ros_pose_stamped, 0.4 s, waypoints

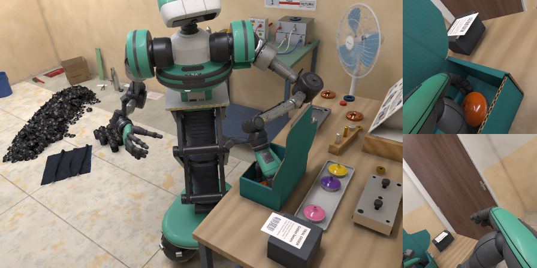R 386 -151 1034, 34 91 -24, 93 -29 25, 96, tips 15 -12 123, 21 106 124, 4 106 125, -13 107 122, -28 104 102. L 478 231 872, -2 5 -100, -92 -38 0, 76, tips 15 -1 125, 24 -92 126, 6 -91 125, -10 -41 59, -22 -41 53. Base. Camera 1273 55 1651, -83 -3 -56, 2 100 -9
right_pose: {position: {x: 0.3864, y: -0.1511, z: 1.0344}, orientation: {x: -0.584, y: -0.527, z: -0.550, w: 0.283}}
right_gripper: {position: 0.0960}
right_thumb: {thumb_x: 0.0149, thumb_y: -0.0120, thumb_z: 0.1231}
right_index: {index_x: 0.0211, index_y: 0.1056, index_z: 0.1242}
right_middle: {middle_x: 0.0039, middle_y: 0.1063, middle_z: 0.1253}
right_ring: {ring_x: -0.0126, ring_y: 0.1067, ring_z: 0.1216}
right_little: {little_x: -0.0281, little_y: 0.1044, little_z: 0.1022}
left_pose: {position: {x: 0.4778, y: 0.2308, z: 0.8717}, orientation: {x: -0.831, y: 0.555, z: 0.023, w: 0.016}}
left_gripper: {position: 0.0759}
left_thumb: {thumb_x: 0.0150, thumb_y: -0.0005, thumb_z: 0.1247}
left_index: {index_x: 0.0240, index_y: -0.0915, index_z: 0.1255}
left_middle: {middle_x: 0.0061, middle_y: -0.0914, middle_z: 0.1254}
left_ring: {ring_x: -0.0103, ring_y: -0.0413, ring_z: 0.0590}
left_little: {little_x: -0.0223, little_y: -0.0406, little_z: 0.0535}
base: {forward: 0.0000, left: 0.0000, turn_left: 0.000}

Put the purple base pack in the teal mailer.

right_pose: {position: {x: 0.3864, y: -0.1512, z: 1.0343}, orientation: {x: -0.584, y: -0.527, z: -0.550, w: 0.283}}
left_pose: {position: {x: 0.4778, y: 0.2308, z: 0.8938}, orientation: {x: -0.831, y: 0.555, z: 0.023, w: 0.016}}
left_gripper: {position: 0.0765}
left_thumb: {thumb_x: 0.0151, thumb_y: -0.0004, thumb_z: 0.1246}
left_index: {index_x: 0.0240, index_y: -0.0924, index_z: 0.1255}
left_middle: {middle_x: 0.0061, middle_y: -0.0924, middle_z: 0.1253}
left_ring: {ring_x: -0.0103, ring_y: -0.0411, ring_z: 0.0639}
left_little: {little_x: -0.0217, little_y: -0.0396, little_z: 0.0583}
base: {forward: 0.0000, left: 0.0001, turn_left: 0.000}
